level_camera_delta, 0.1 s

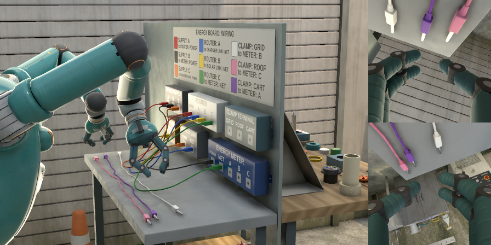R -85 397 1367, 34 74 -58, 94 -28 20, 23, tips 0 -21 145, 12 20 147, -12 19 147. L -327 443 1909, -10 74 67, -86 27 -43, 23, tips 0 21 145, 12 -19 146, -12 -19 146. Base. Camera 510, 0 19 98, 100 1 0

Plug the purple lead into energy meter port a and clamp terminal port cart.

R500531481500505500500t500500500i500501500m500500500 L506519492500489500501t500500500i500500500m500500500 B500500500
